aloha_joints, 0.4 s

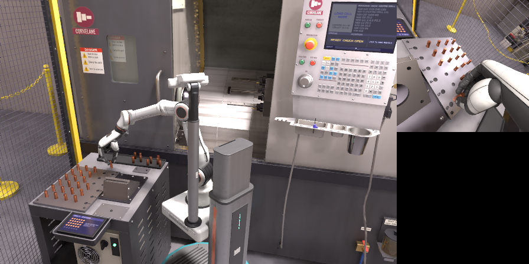R joints -20 8 104 18 52 -72, 555 284 961, -2 -4 -100, 49 87 -4, 5, tips 22 53 176, 34 78 177, 9 80 178, -14 61 79, -31 59 72. Torso joints 411. Base. Camera -1005 972 1863, 68 -61 -40, -66 -75 1
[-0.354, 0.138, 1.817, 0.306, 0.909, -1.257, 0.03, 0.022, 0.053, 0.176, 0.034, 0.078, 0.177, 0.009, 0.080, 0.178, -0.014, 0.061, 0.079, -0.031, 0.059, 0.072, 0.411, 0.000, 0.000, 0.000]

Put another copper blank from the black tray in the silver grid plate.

[-0.534, 0.244, 1.683, 0.186, 0.864, -0.989, 0.00, 0.022, 0.066, 0.172, 0.032, 0.073, 0.176, 0.008, 0.072, 0.175, -0.014, 0.061, 0.079, -0.030, 0.059, 0.072, 0.411, 0.000, 0.000, 0.000]
